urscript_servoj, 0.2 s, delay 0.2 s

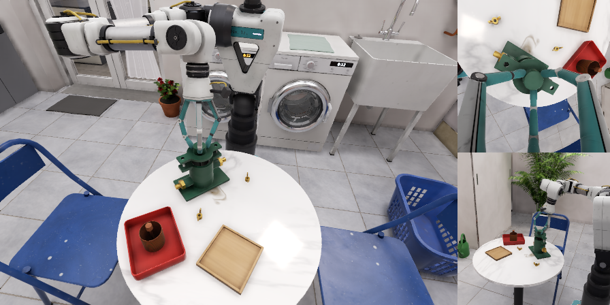R joints 97 40 -82 128 -99 92 -55, 428 -51 162, 24 8 -97, 78 -61 15, 34, tips 0 -24 198, 18 11 199, -22 12 199. Torso joints 248. Camera 911 157 594, -73 -18 -65, -27 96 4
servoj([1.6995, 0.6988, -1.4260, 2.2347, -1.7335, 1.6010, -0.9665])
rq_move(205)
set_thumb([0.000, -0.024, 0.198])
set_index([0.018, 0.011, 0.199])
set_middle([-0.022, 0.012, 0.199])
set_torso([0.248])

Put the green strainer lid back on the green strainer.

servoj([1.6806, 0.6984, -1.4404, 2.2356, -1.7588, 1.5932, -0.9662])
rq_move(227)
set_thumb([0.000, -0.006, 0.193])
set_index([-0.001, 0.000, 0.192])
set_middle([0.002, -0.004, 0.189])
